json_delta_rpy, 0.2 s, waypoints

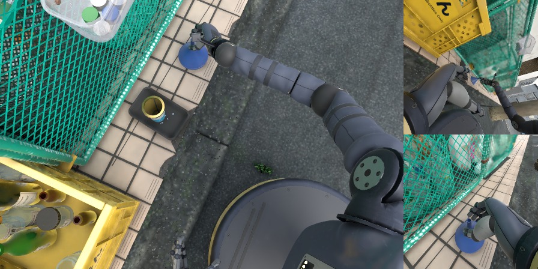R 600 -543 109, 57 14 -81, 24 -97 0, 29, tips 15 25 124, 21 71 125, 4 68 125, -13 68 122, -28 70 109. L 302 68 204, -1 -98 17, -98 4 20, 96, tips 15 12 123, 21 -106 124, 4 -106 125, -13 -107 122, -28 -104 102. Camera 359 -84 1058, 8 -17 -98, -91 -41 0

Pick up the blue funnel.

{"right": {"position": {"x": 1.5, "y": 0.9, "z": -3.6}, "rotation": {"roll": -0.1, "pitch": 0.0, "yaw": -0.1}, "grip": 0.26, "thumb": {"thumb_x": -0.1, "thumb_y": 1.8, "thumb_z": -0.6}, "index": {"index_x": 0.0, "index_y": -3.1, "index_z": 0.0}, "middle": {"middle_x": 0.0, "middle_y": -1.5, "middle_z": -0.1}, "ring": {"ring_x": 0.0, "ring_y": 0.4, "ring_z": 0.0}, "little": {"little_x": 0.1, "little_y": -0.3, "little_z": 0.0}}}
